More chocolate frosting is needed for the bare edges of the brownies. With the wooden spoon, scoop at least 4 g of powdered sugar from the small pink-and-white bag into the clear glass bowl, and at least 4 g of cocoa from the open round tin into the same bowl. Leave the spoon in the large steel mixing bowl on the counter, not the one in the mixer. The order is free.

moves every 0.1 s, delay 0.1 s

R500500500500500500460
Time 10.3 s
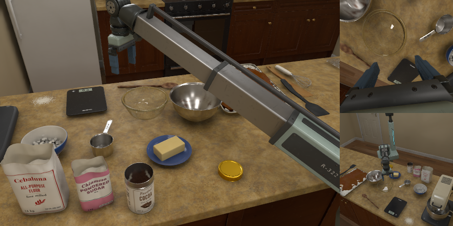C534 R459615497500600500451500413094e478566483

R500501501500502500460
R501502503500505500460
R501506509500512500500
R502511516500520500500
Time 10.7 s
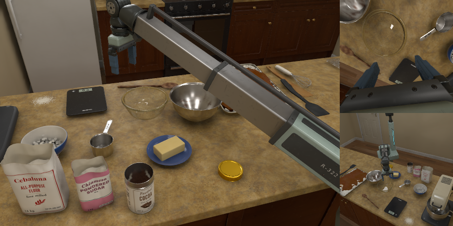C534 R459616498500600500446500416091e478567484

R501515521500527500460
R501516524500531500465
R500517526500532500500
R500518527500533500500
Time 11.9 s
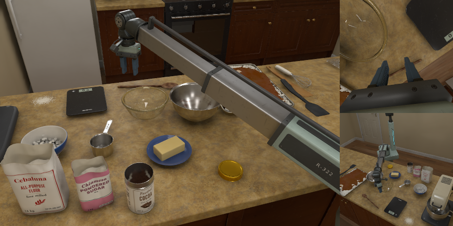C534 R460637530500600500408500539042e477585512

R500517527500533500500
R500517527500533500500
R501517528500534500500
R500518527501534500500
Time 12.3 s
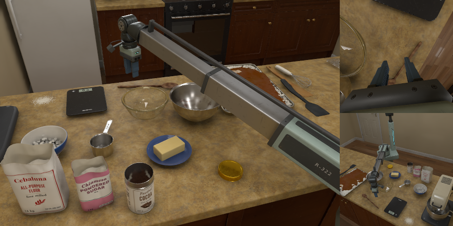C534 R460644541500600500436501577042e477592523

R500519527501534500500
R501518526500532500500
R502519523500528500500
R502522517500520500500
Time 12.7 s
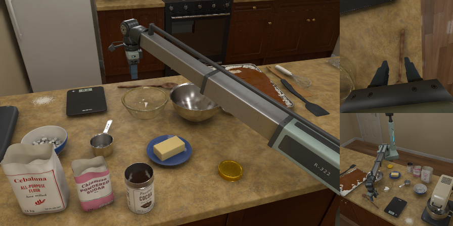C534 R460652553500600500480500598042e477599534

R501524510500513500500
R501525505
R500522501501502500500
R500516500
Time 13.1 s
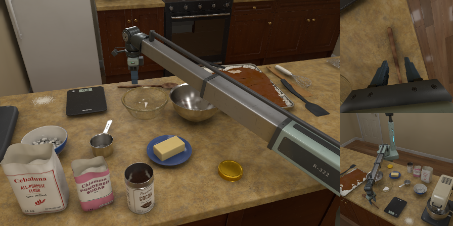C534 R461662556500600500496500600042e478607539

R500508500
hold
hold
hold
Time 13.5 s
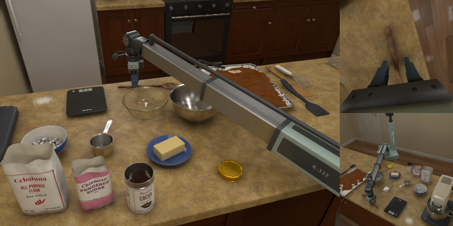C534 R461666557500600500496500600042e478612538

R500501499
R499503499500498500500
R498505498
R498505498500498500500
R498505499500498500486
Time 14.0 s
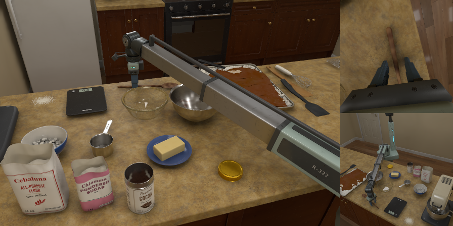C534 R460667556500600500494500600042e477613538

R499505500
R499505500
R500505500
R500505500
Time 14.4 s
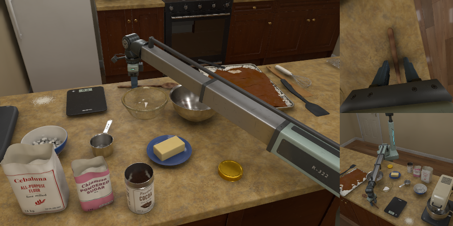C534 R460669556500600500492500600034e477615538

R500505500
R500500500
hold
hold
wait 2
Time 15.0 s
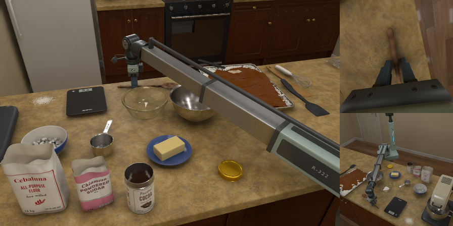C534 R460670556500600500493500600028e477615538

hold
R500500500500500500472
hold
hold
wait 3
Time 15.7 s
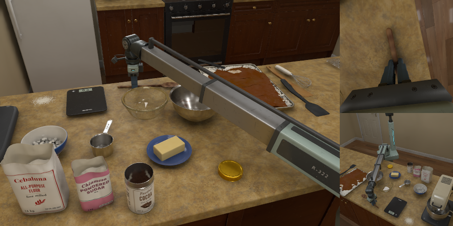C534 R460670556500600500493500600012e477615538

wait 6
R500499500
R500495500
R500489500
R500479500
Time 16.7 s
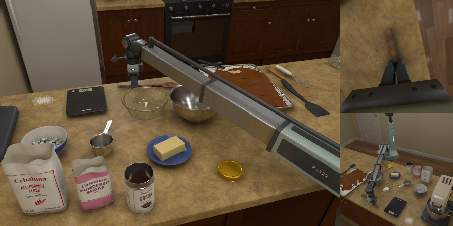C534 R460668556500600500492500600011e477614538

R500470500
R500465500
R500466500
R500470500
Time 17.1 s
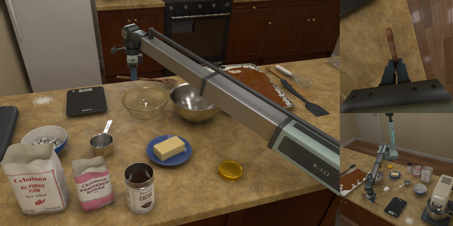C534 R460656556500600500493500600011e477605538

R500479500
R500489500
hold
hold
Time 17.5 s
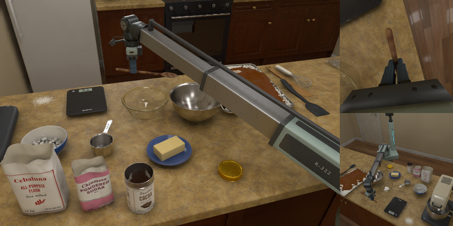C534 R460648556500600500493500600011e477596538

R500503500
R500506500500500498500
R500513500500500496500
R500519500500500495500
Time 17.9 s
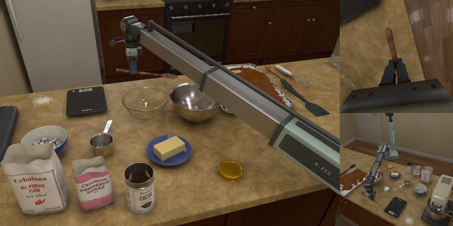C534 R460650556502600500492500600011e476597538

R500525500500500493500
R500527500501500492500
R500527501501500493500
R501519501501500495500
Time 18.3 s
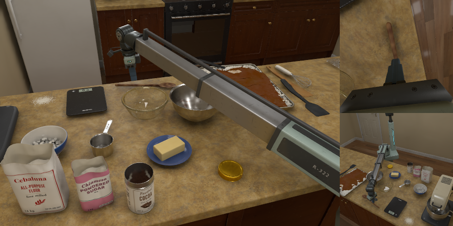C534 R460660556512599501492500600000e471606538

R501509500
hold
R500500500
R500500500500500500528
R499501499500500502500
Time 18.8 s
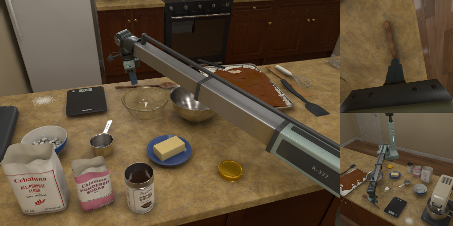C534 R460664556515599502492500600000e469611538

R499501499499500505500
R498501499499500507500
R498501499499500507500
R498502498500500507500
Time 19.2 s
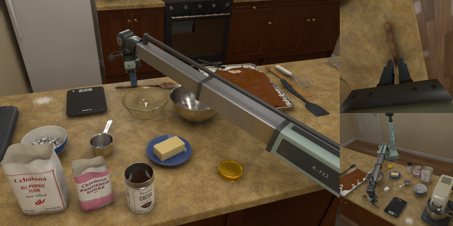C534 R460664556509600501492500600021e472611538

R498502499500500507500
R498503499
R499504500
R499505500
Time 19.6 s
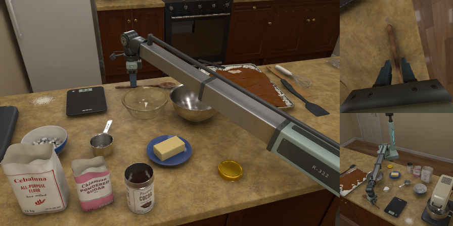C534 R459665555500600500492500600028e476611537

R500505500
R500506500
R500506500
R500506500
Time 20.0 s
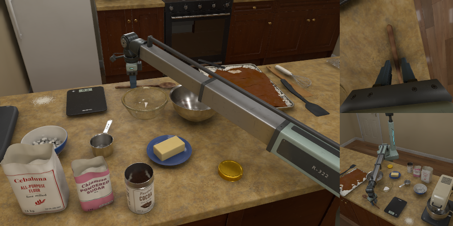C534 R459667555500600500492500600028e476613537

R500505500
R500506500
R500506500
R500500500
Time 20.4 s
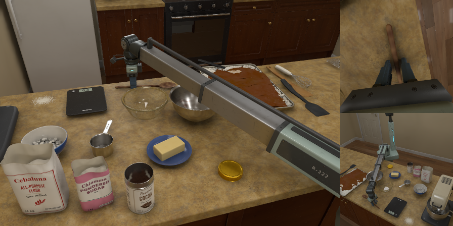C534 R459670555500600500492500600028e476615537

hold
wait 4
R500500500500500500472
hold
hold
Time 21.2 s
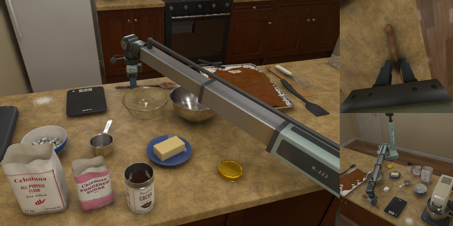C534 R459670555500600500492500600028e476615537

hold
hold
hold
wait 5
R500496500
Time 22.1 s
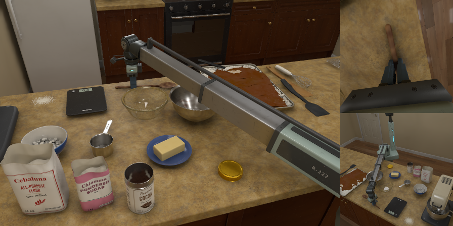C534 R459670555500600500492500600011e476615537

R500490500
R500482500
R500473500
R500466500
